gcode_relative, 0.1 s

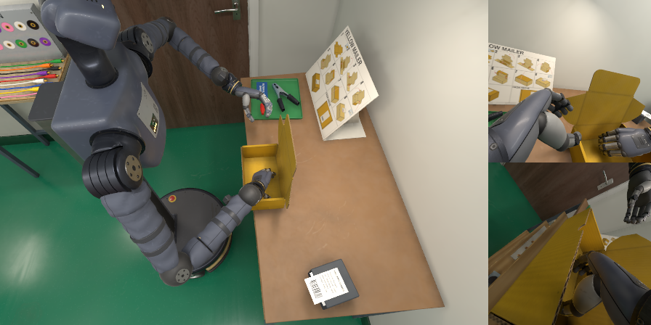R 461 -87 868, 45 0 -90, 5 100 2, 67, tips 14 6 124, 19 87 125, 4 89 125, -13 90 121, -27 92 108. L 458 137 1042, 18 -81 -55, -97 -6 -23, 44, tips 15 -17 125, 21 -76 125, 4 -76 125, -12 -77 122, -28 -79 110. Base. Camera 360 -575 1901, 2 51 -86, 99 -10 -4

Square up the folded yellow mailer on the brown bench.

T1 G91 G1 X0.0 Y0.0 Z0.0 A0.0 B0.0 C0.0 S67.7
T2 G91 G1 X1.5 Y0.2 Z2.7 A-3.3 B5.8 C2.6 S43.4
